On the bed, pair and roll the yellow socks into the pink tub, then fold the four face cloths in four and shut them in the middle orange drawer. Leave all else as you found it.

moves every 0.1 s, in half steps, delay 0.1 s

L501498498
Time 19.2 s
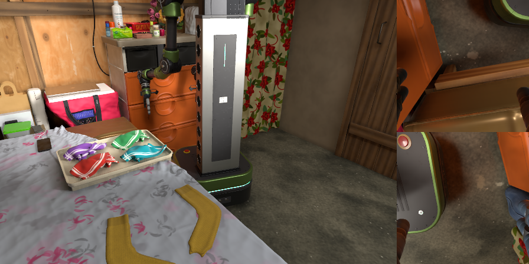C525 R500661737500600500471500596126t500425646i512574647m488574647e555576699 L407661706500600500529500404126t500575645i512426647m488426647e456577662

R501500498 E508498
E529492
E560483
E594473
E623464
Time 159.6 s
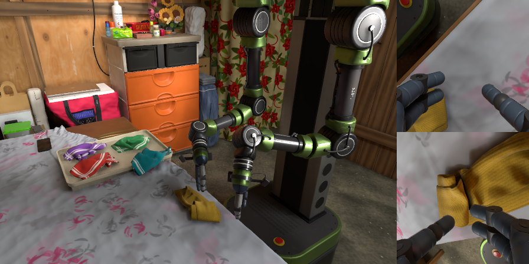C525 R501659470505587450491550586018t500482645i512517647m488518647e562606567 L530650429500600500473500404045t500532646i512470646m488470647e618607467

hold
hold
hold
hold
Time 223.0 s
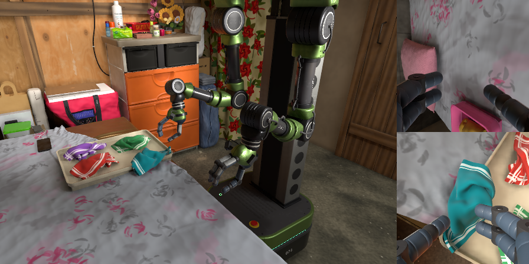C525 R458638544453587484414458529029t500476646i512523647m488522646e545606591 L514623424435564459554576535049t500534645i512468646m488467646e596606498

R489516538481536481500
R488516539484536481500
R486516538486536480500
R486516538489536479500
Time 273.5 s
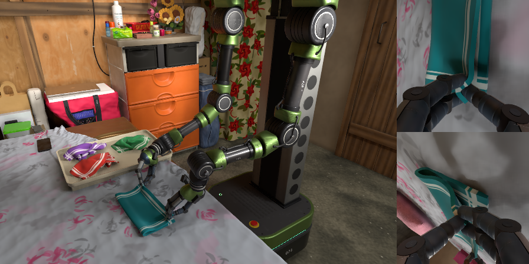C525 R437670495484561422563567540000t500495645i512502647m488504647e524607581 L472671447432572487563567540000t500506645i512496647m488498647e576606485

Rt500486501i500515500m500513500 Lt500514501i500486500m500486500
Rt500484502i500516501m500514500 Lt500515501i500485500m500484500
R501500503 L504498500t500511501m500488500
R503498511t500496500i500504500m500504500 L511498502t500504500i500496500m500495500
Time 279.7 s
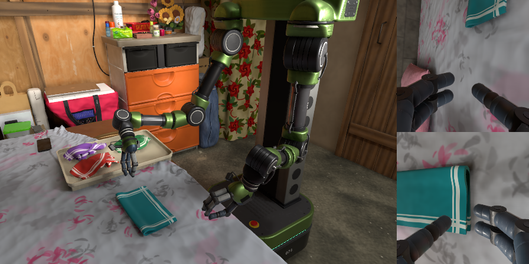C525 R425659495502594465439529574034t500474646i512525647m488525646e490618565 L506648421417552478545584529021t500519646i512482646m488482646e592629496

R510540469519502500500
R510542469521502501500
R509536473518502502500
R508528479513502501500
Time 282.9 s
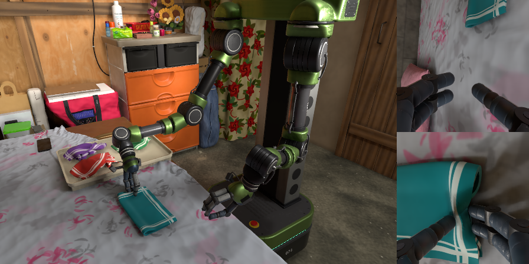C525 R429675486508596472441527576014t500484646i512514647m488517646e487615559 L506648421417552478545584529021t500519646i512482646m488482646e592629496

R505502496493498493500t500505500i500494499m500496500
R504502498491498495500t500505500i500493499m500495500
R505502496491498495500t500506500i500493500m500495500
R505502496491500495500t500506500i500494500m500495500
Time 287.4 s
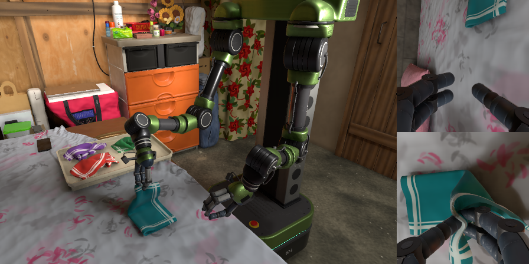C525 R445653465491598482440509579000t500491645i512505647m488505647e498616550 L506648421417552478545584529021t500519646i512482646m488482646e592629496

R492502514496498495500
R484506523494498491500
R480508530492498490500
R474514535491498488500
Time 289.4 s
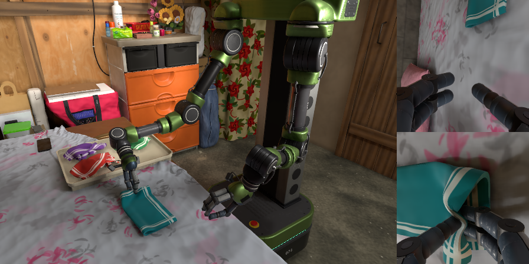C525 R430672484519591464444540572000t500491645i512505647m488505647e484613558 L506648421417552478545584529021t500519646i512482646m488482646e592629496

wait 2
R500498504502500501500t500524486i500481490m500482490
R498496508t500507494i500499496m500499496
R494492510506500501500t500485500i500519500m500519500
R493490512508500502500t500477500i500524500m500521500
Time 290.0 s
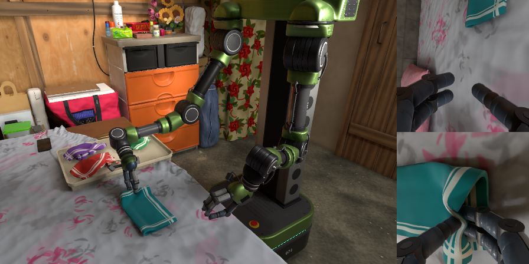C525 R430672485519592464444540572000t500491644i512506646m488507646e484613559 L506648421417552478545584529021t500519646i512482646m488482646e592629496

R494488510510500504500t500474502i500527501m500526501
R495488509510500504500t500485501i500516500m500515500
R496488507510500504500t500495500i500506500m500507500
R496486507511500505500t500501500
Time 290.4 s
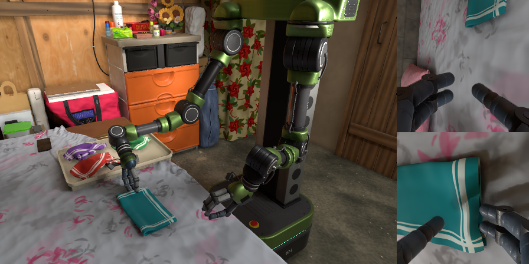C525 R429671486517594469443535574047t500467646i512532647m488531646e484613558 L506648421417552478545584529021t500519646i512482646m488482646e592629496

R496486507511500505500
R497486505511500505500
R498486503510500504500
R499486502510500504500
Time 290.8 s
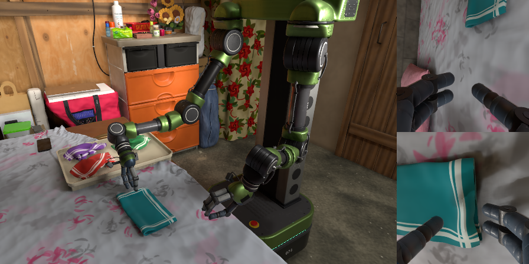C525 R428669487515596475442529576046t500468646i512531647m488531646e484612558 L506648421417552478545584529021t500519646i512482646m488482646e592629496

R501488503508500502500
R502490501505500503500
R502492501503500502500
R502496501
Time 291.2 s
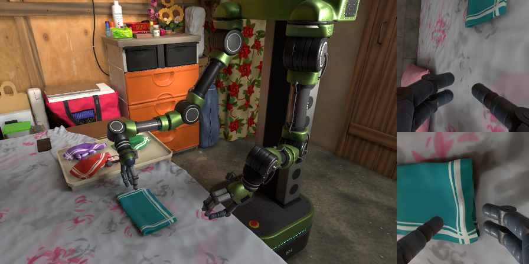C525 R428667487513597479442525577046t500468646i512531647m488531646e484612557 L506648421417552478545584529021t500519646i512482646m488482646e592629496

hold
hold
R503502499503500502500
R505506499507500504500
R511512497512498507500
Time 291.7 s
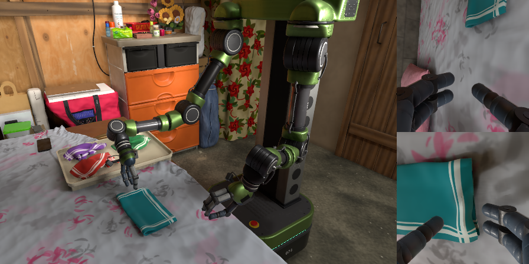C525 R428667487512597480442523578046t500468646i512531647m488531646e485612557 L506648421417552478545584529021t500519646i512482646m488482646e592629496

R514516497515498509500
R518518494519496511500
R518518494519496511500
R515516495517496510500
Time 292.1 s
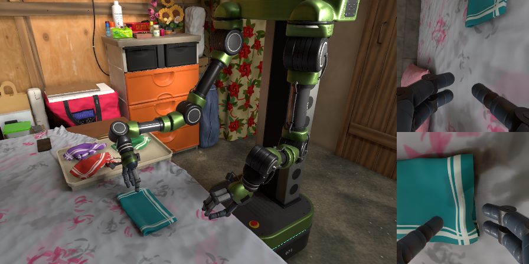C525 R430670487508599489440514579046t500468646i512531647m488531646e487613555 L506648421417552478545584529021t500519646i512482646m488482646e592629496

R512512496514498508500
R508510498
R504512500
R502512501
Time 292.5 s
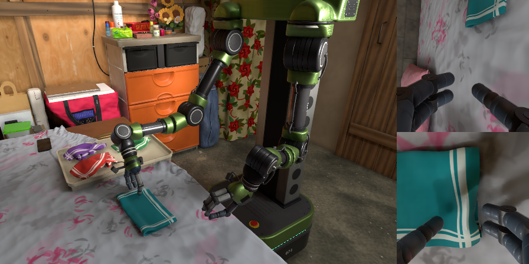C525 R431672486503600496438505578046t500468646i512531647m488531646e488613554 L506648421417552478545584529021t500519646i512482646m488482646e592629496

R502514501
R500512500
R500512500
hold
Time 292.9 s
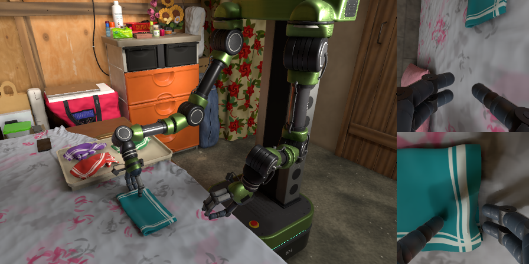C525 R431675486503600496438505579046t500468646i512531647m488531646e488613553 L506648421417552478545584529021t500519646i512482646m488482646e592629496

R502504501
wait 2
R502502501
R502504501t500499500
hold
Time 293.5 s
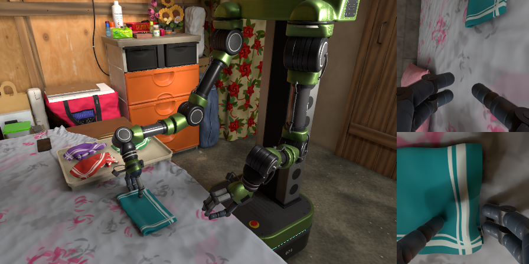C525 R432675486503600496438505578045t500468645i512531647m488531646e488613554 L506648421417552478545584529021t500519646i512482646m488482646e592629496

R500506500
hold
hold
hold
R502506501
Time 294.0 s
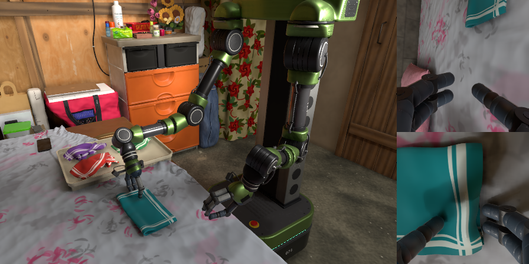C525 R432676486503600496438506578045t500468645i512531647m488531646e488613553 L507648421417552478545584529021t500519646i512482646m488482646e592629496

Rt500498501
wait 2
Rt500504500i500495500m500495500
R503506499498500499500
R504506498t500505500
R504506498497500498500i500495500m500495500
R504506498498500496500t500504500i500495500m500495500
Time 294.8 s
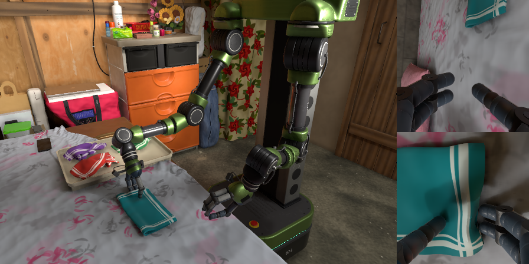C525 R432676486504600494438507578038t500472645i512527647m488526646e488613553 L507648421417552478545584529021t500519646i512482646m488482646e592629496

R504506498496500495500t500504500
R504506498496500495500t500504500i500495500m500495500
R505508496495500497500t500504500i500495500m500495500
R505506496495500497500t500505500
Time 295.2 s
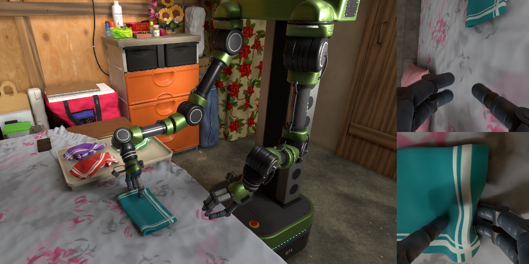C525 R432676485507599492438510578030t500474645i512523646m488521646e487613554 L507648421417552478545584529021t500519646i512482646m488482646e592629496

R507506497495500497500i500496500m500495500
R507506497496500495500t500505500i500496500
R507506497496500495500t500505500i500496500m500496500
R507506497496500495500t500505500i500496500m500496500
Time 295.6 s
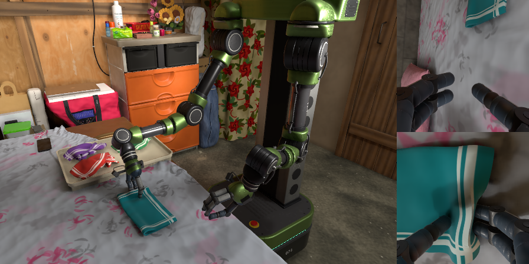C525 R433676484509599489438514578022t500478645i512518646m488517646e487613554 L507648421417552478545584529021t500519646i512482646m488482646e592629496

R507506497495500497500t500505500i500496500m500496500
R507506497495500497500t500505500i500496501
R507506497495500497500t500505500i500496501m500496501
R507506497496500495500t500505500i500496501m500496501
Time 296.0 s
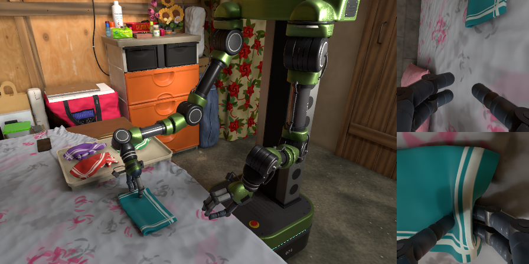C525 R433676484510599487439517577014t500483646i512514647m488514646e487613554 L507648421417552478545584529021t500519646i512482646m488482646e592629496

R507508497496500495500t500506500i500495500m500495500
R507508497t500506500i500495500m500495500
Rt500506500i500494500m500494500
R504506500498500499500t500501499
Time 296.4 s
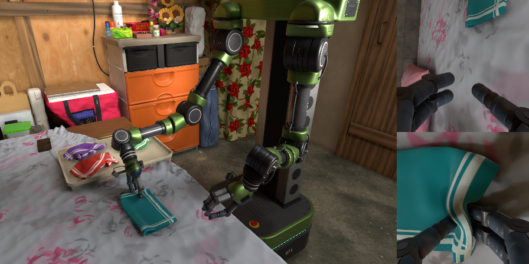C525 R434676483512598485439520577008t500486647i512512647m488511647e486612554 L507648421417552478545584529021t500519646i512482646m488482646e592629496

Ri500496499m500493499
Rt500509496i500494497m500494497
Rt500521492i500487494m500487494
Rt500530485i500480490m500480490
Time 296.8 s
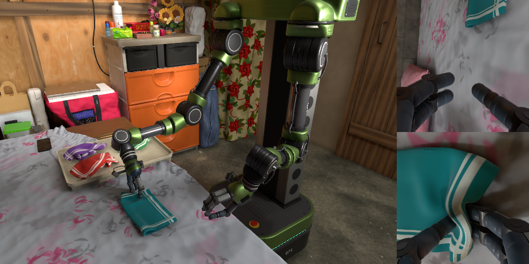C525 R434676483513598484439520577006t500486646i512510647m488509647e486613554 L506648421417552478545584529021t500519646i512482646m488482646e592629496

Rt500531482i500477488m500478488
Rt500530483
R502504501i500478489
hold
R502498501500500500500
R503494499
R505488499
